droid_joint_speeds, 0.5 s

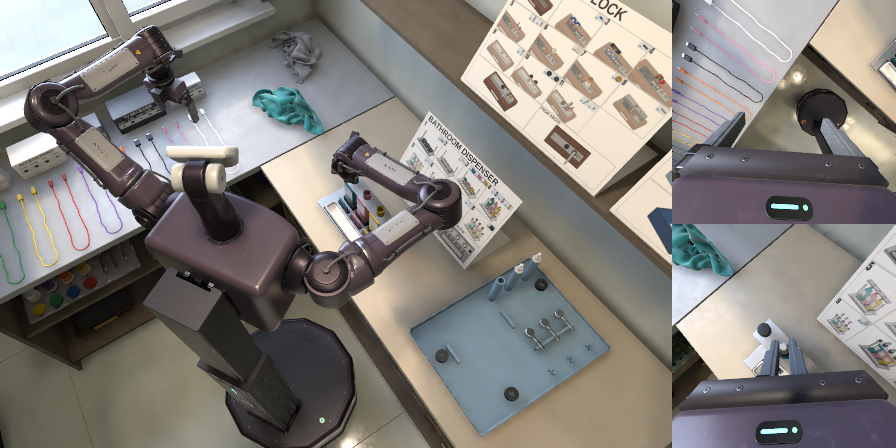R joints 95 33 -104 107 -56 -28 141, 555 -45 978, 55 18 -82, 31 -95 0, 13. L joints -1 137 1 104 -75 45 111, 399 444 1179, 0 0 -100, 0 -100 0, 110. Torso joints 764. Base. Camera -271 -475 2190, 44 28 -86, 44 -89 -6

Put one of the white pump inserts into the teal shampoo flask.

[-0.08, 0.00, -0.04, -0.03, 0.10, -0.07, -0.07, 1.00, 0.00, 0.00, 0.00, 0.00, 0.00, 0.00, 0.00, 0.00, 0.000, 0.000, 0.000, 0.000]
